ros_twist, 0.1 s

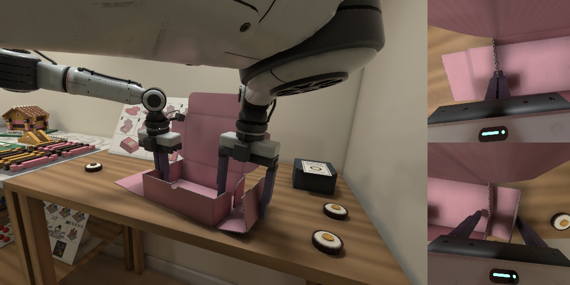R 610 -198 37, 0 5 -100, 0 -100 -5, 102. L 609 63 16, 11 0 -99, 2 -100 0, 2. Base. Camera 181 -378 301, 83 51 -24, 53 -84 4

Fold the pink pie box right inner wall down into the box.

right_twist: {linear: {x: 0.003, y: 0.041, z: 0.076}, angular: {x: 0.07, y: -0.03, z: 0.00}}
right_gripper: {position: 0.100}
left_twist: {linear: {x: 0.000, y: 0.000, z: 0.000}, angular: {x: 0.00, y: 0.00, z: 0.00}}
left_gripper: {position: 0.000}
cmd_vel: {linear: {x: 0.000, y: 0.000}, angular: {z: 0.00}}
